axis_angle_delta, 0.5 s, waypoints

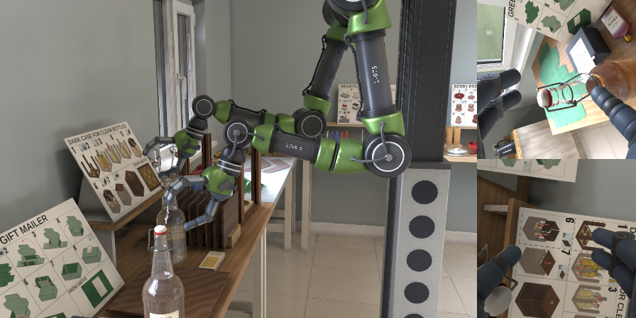R 656 -19 1105, 80 34 -50, 46 20 87, 70, tips 0 -44 145, 12 43 146, -12 43 146. L 464 315 1069, 70 51 -50, -40 -30 -86, 70, tips 0 44 145, 12 -43 146, -12 -43 146. Base. Camera 133 1284 1414, 19 -96 -21, -98 -19 -1

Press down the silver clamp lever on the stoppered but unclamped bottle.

right position: 0.1 0.5 -5.1; rotation: 0.60 0.03 0.80 0.2; gripper: 7.0; thumb: 0.0 0.0 0.0; index: 0.0 0.0 0.0; middle: 0.0 0.0 0.0
left position: 0.0 0.0 0.0; rotation: 0.99 -0.05 -0.14 0.1; gripper: 7.0; thumb: 0.0 0.0 0.0; index: 0.0 0.0 0.0; middle: 0.0 0.0 0.0
